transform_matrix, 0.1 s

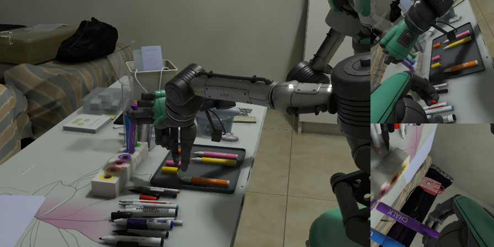R 693 0 619, 88 -43 -19, 43 90 -2, 12, tips 16 34 124, 23 62 125, 6 62 125, -10 43 56, -22 42 51. L 550 194 585, 0 1 -100, -35 94 1, 24, tips 15 -28 124, 24 -67 125, 6 -66 125, -10 -41 66, -22 -39 60. Base. Camera 415 1120 1016, 13 -93 -35, -99 -14 0
right matrix: -0.177 0.434 0.884 0.693 0.062 0.901 -0.430 0.000 -0.982 -0.021 -0.186 0.619; gripper: 0.012; thumb: 0.016 0.034 0.124; index: 0.023 0.062 0.125; middle: 0.006 0.062 0.125; ring: -0.010 0.043 0.056; little: -0.022 0.042 0.051
left matrix: -0.936 -0.352 0.000 0.550 -0.352 0.936 0.015 0.194 -0.006 0.014 -1.000 0.585; gripper: 0.024; thumb: 0.015 -0.028 0.124; index: 0.024 -0.067 0.125; middle: 0.006 -0.066 0.125; ring: -0.010 -0.041 0.066; little: -0.022 -0.039 0.060
base: 0.000 0.000 0.000

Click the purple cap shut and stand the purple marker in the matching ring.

right matrix: -0.179 0.429 0.885 0.722 0.065 0.903 -0.424 -0.010 -0.982 -0.018 -0.190 0.614; gripper: 0.000; thumb: 0.016 0.045 0.121; index: 0.022 0.057 0.124; middle: 0.006 0.058 0.123; ring: -0.011 0.043 0.056; little: -0.021 0.042 0.051
left matrix: -0.905 -0.425 0.003 0.548 -0.425 0.905 -0.013 0.210 0.003 -0.013 -1.000 0.577; little: -0.021 -0.039 0.059
